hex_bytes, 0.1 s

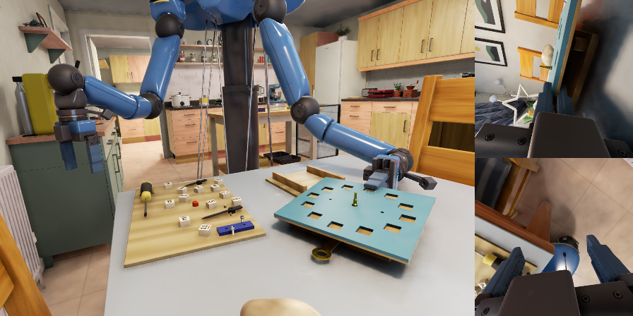R -420 164 651, 0 100 0, -91 0 42, 94. L 295 218 538, -69 7 -72, 5 100 5, 9. Base. Camera 267, -1 24 97, 100 5 0

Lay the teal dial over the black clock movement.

8008008008008008000007F97FE8007FD7FE7F27F1800800800
